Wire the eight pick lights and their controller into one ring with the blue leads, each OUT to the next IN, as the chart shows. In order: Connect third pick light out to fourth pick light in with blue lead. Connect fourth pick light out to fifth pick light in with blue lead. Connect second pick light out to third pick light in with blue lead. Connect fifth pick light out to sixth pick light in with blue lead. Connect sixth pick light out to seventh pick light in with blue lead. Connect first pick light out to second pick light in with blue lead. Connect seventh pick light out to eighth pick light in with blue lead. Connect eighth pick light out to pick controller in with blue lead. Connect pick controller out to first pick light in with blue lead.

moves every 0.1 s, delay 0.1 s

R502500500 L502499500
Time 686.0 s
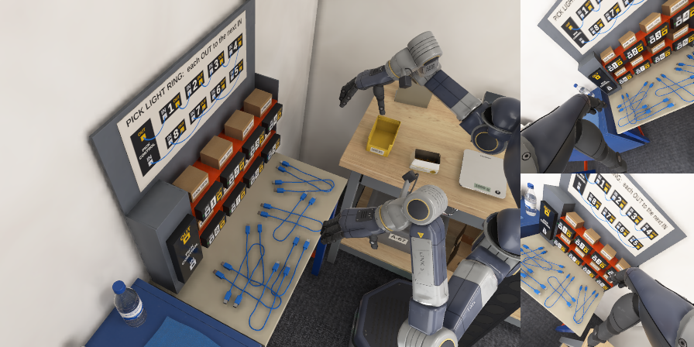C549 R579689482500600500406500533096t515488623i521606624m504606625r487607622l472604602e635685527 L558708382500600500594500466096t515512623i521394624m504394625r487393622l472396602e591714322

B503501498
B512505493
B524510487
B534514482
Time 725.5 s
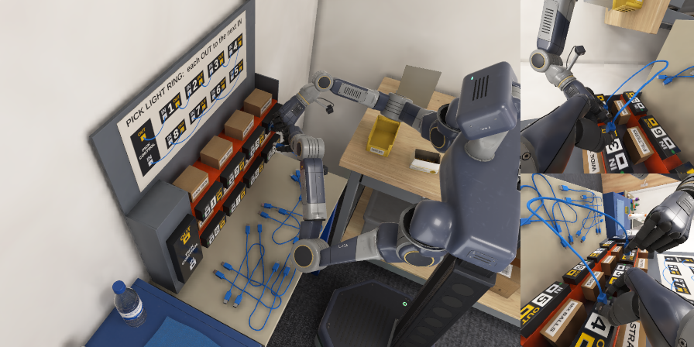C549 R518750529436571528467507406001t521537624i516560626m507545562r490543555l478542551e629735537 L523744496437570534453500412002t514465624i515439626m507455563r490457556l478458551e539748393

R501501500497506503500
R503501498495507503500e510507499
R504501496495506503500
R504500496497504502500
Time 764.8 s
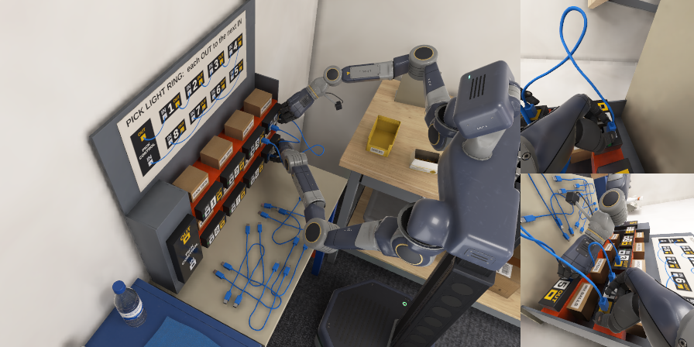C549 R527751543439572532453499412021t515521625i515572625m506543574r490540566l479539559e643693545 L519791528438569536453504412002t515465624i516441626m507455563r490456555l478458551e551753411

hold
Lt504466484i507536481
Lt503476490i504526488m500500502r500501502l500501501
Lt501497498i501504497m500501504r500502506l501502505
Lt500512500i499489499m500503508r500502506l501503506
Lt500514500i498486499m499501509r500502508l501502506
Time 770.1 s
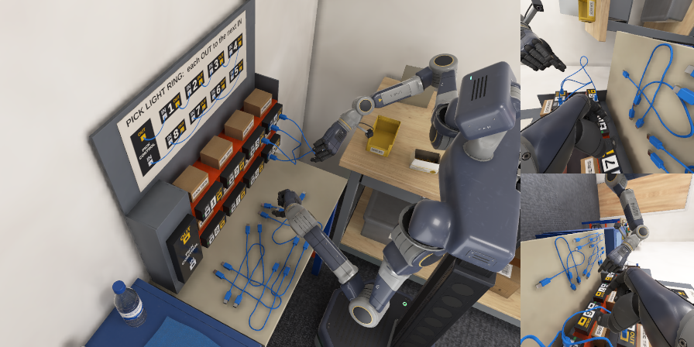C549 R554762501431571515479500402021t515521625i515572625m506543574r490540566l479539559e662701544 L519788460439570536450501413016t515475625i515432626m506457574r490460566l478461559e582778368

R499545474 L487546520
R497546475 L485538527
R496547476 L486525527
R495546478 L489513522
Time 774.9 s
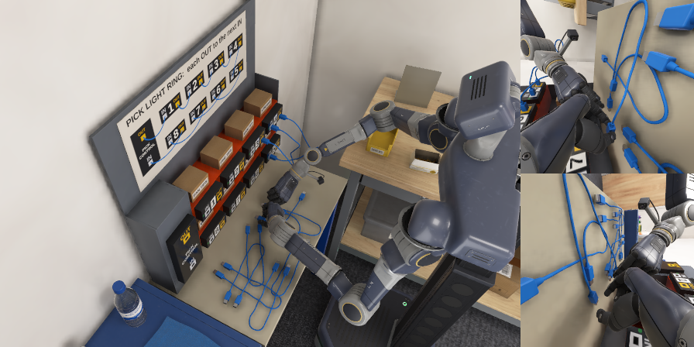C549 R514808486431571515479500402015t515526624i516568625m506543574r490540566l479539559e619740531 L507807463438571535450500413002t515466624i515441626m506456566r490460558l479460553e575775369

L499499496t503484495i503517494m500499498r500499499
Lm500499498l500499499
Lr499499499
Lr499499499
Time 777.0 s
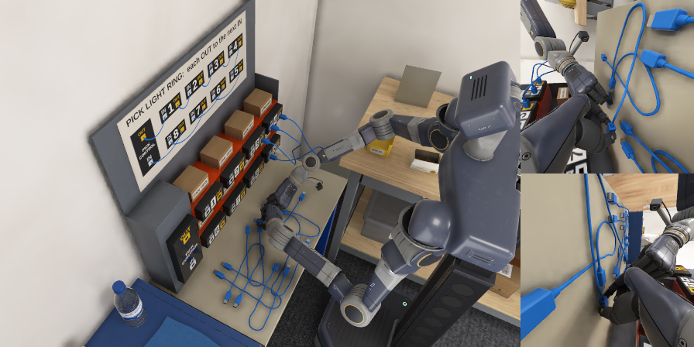C549 R514815485430570514481500402003t515534625i515562627m506543575r490540566l478539560e619747526 L506807461439571535450500413003t515466624i516441626m506455562r490458556l478458551e576776368

Rt504530486i506469485r500500497l501500497
Rt504534483i507467482m500500497 L501497500
Ri507466483m500500497r500500497l501501497 L502487499
Rm500500497r500500497 L503479499
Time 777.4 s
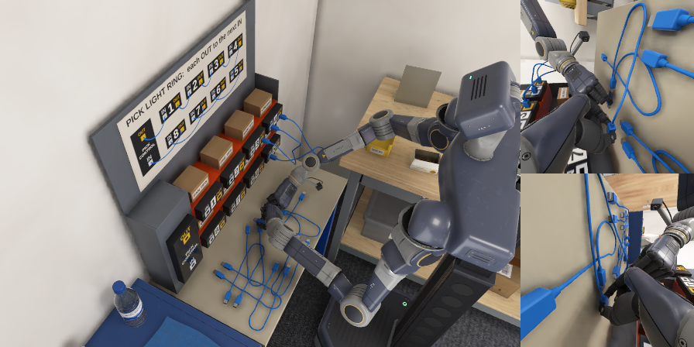C549 R514815485430570514481500402001t515536624i515560625m506543572r490540563l479539557e619747526 L506806461439571535450500413003t515466624i516441626m506455562r490458556l478458551e576776368

Rm500500497l501500498e503509495 L502485499e494498497
R500500500m500500497r500500497l500500498e507516491
Re508517489 L501499500
Ri507466482m500500497r500501497l500500498e507517488 L501499500
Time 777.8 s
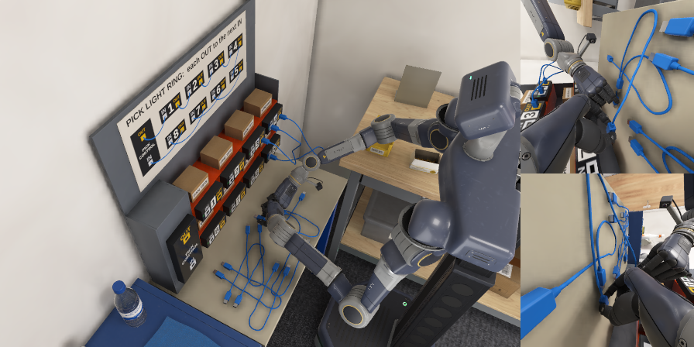C549 R514815485430570514481500402001t515536624i515561626m506544568r490540560l479540554e621750525 L506801460439571535450499413003t515466624i516441626m506455562r490458556l478458551e575775367

Rt504530486i506469485m500500497l500501498e507518487
R501497498t504528487i506471486m500500497r500501498e506514489 L502492500
R501490493500501500500t504531485i506468483m500500497 L503473500500499500500
R500482489t503526489i505472487m500501498r499501499l500501499 L504457501
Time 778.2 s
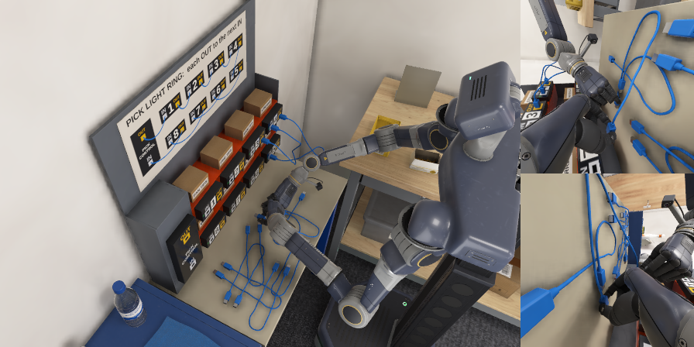C549 R514814484430570514481500402001t515536624i515561626m506544565r490541557l479541552e625757520 L507798461439571535451500413003t515466624i516441626m506455562r490458556l478458551e574775367

R501476489500501500500t502518493i503480492m500501498r499501498 L504451504501499500500
R502471489499502500500t502515495i502483494l500501499 L502452508
R502463490499503500500r500502499 L500453511500499500500
R502458492500503500500i503484494 L498454514
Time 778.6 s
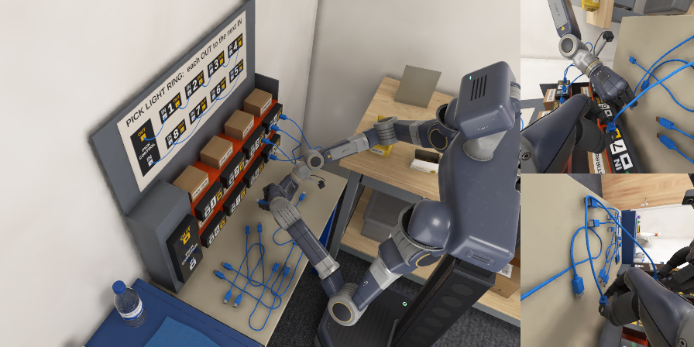C549 R514803480431570515478500402002t515535624i515560626m506545562r490542556l478542551e624752524 L508778463438571534452500412003t515466624i516441626m506455562r490458556l478458551e566772367

R503457494500504500500 L497455516
R504457496500504499500 L494457518
R504455500500505500500 L488463518500499500500
R505455506500506500500 L484471517e472474514
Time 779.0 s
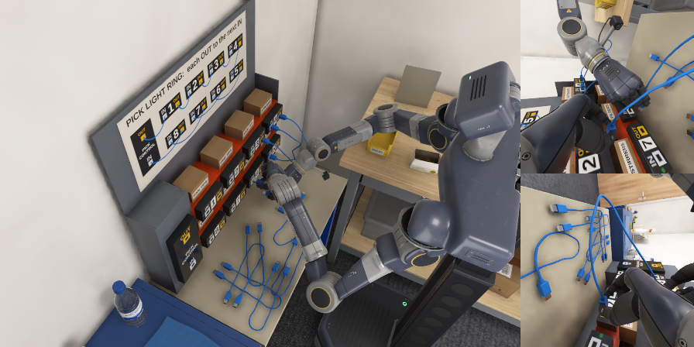C549 R515784478432571520473500404003t515535624i516560626m506545562r490543556l478542551e622743531 L505759471438571533452500412003t515466624i516441626m506455562r490458556l478458551e551762372

R507456512499506500500 L483481514r500499500e479479511
R508456516500506500500 L486489509501500501500
R509457518500507500500 L493495504
R509457520500507500500
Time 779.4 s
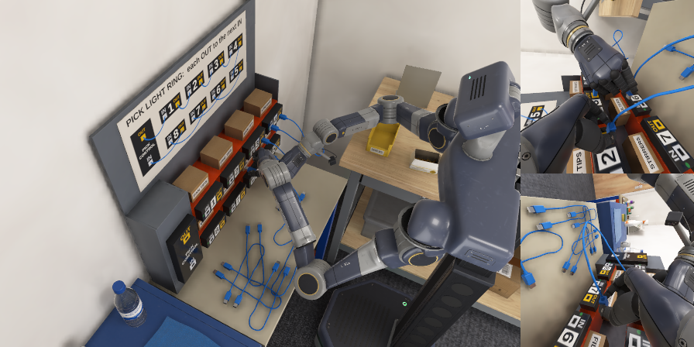C549 R517765484434571526464500407003t515535624i516560625m506545562r490543556l478542551e624736535 L498752476437571533453500412003t515466624i516441626m506455562r490457556l478458551e541753377

R509458520500507500500
R508461516500506500500
R505469511500505500500
R503479506500503500500
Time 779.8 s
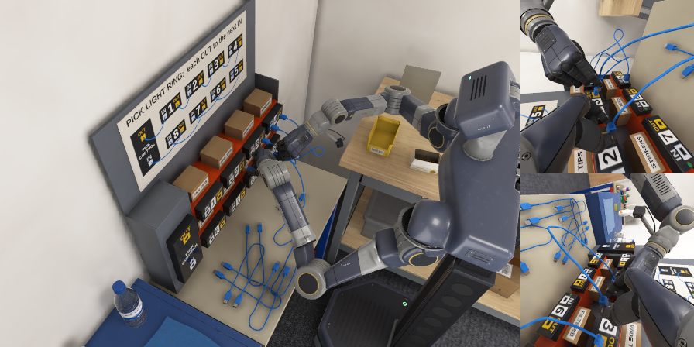C549 R521748492437571532455499411003t515535624i516560625m506545562r490543556l478542551e627728539 L498752476437570533453500412003t515466624i516441626m506455562r490457556l478458551e541753377

R502490502
R501497500
hold
hold
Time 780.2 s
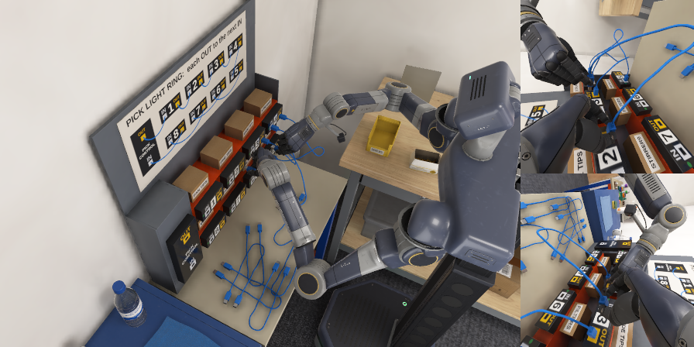C549 R521744494437571533453499412003t515535624i516560625m506545562r490543556l478542551e627725540 L498752476437570533453500412003t515466624i516441626m506455562r490457556l478458551e541753377

hold
hold
Rt503517494
R502500499
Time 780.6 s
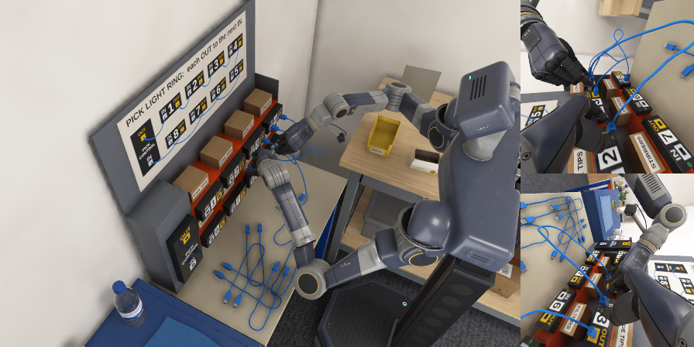C549 R521744494437571533453500412003t515535624i516560625m506545562r490543556l478542551e627725540 L498752476437570533453500412003t515466624i516441626m506455562r490457556l478458551e541753377

hold
hold
hold
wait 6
L499499500502501499500
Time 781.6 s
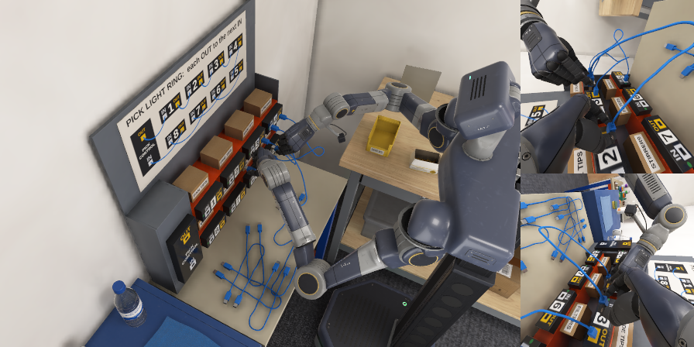C549 R522744494437571533453500412002t515535624i516560626m506545562r490543556l478542551e627725540 L498752476437570533453500412003t515466624i516441626m506455562r490457556l478458551e541753377

L496499501503502498500
L495499501501503499500
L496499502499503501500
L496499502496504503500
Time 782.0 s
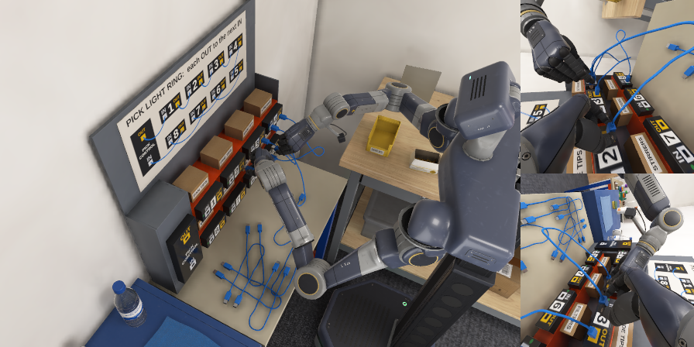C549 R522744494437571533453500412002t515535624i516560626m506545562r490543556l478542551e627725540 L496752477439571536451503413003t515466624i516441626m506455562r490457556l478458551e541753377

L495499502495506503500
L494499502496506503500
L492498502497504502500t501480493i503521492
L491498502498502501500t501477491i504524489
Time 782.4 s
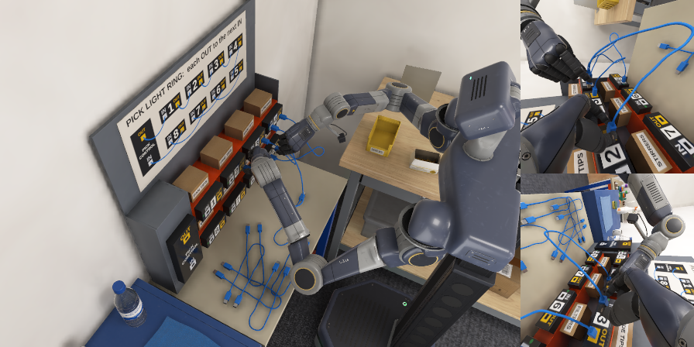C549 R522744494437571533453500412002t515535624i516560626m506545562r490543556l478542551e627725540 L494751478439571537444496417003t517466624i516441626m506455562r490457556l478458551e538749379

L490499501499501501500t501474489i505527487
L489500501t500471487i506530485
R499500500 L489501501t500469485i505533482
L489500502500499501500t500468485i506535481
